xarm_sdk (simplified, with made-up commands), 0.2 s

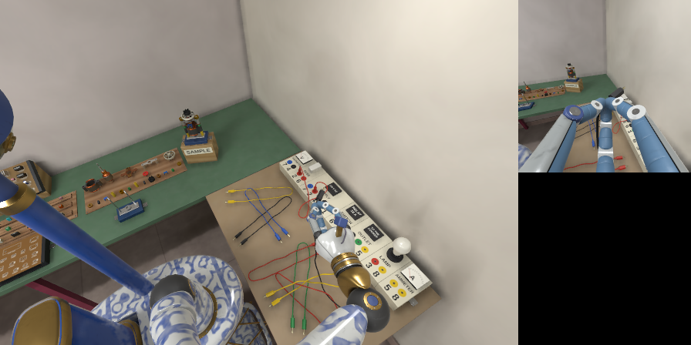R 483 -33 469, 27 95 -14, 80 -30 -52, 0, tips 0 -4 148, 6 5 148, -7 7 148. Base. Camera 233 -305 1052, 24 60 -76, 88 -47 -10
arm.set_servo_cartesian([483.3, -33.0, 468.8, -105.2, -57.2, -2.9])
arm.set_gripper_position(0)
arm.move_thumb(0.0, -4.3, 147.7)
arm.move_index(5.7, 5.0, 148.3)
arm.move_middle(-6.5, 6.6, 148.0)
base.move(0.0, 0.0, 0.0)

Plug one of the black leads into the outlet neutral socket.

arm.set_servo_cartesian([476.8, -18.4, 513.8, -89.8, -58.6, -7.0])
arm.move_thumb(0.0, 6.8, 141.3)
arm.move_index(-8.4, -4.7, 139.0)
arm.move_middle(5.7, -3.5, 139.6)
base.move(0.0, 0.1, 0.0)
